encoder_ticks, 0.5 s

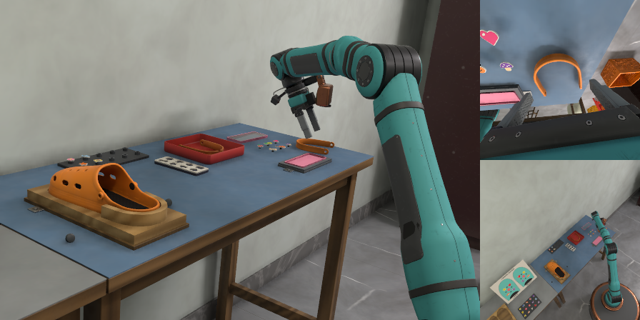R joints 25 33 68 -23 98 129, 787 -434 56, -44 -21 -87, 44 -90 0, 110. Base. Camera -261 946 442, 67 -69 -28, -69 -72 9
2334,2421,2822,1792,3160,3521,110,0,0,2048

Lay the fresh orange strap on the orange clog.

2336,2418,2849,1785,3142,3525,110,0,0,2048
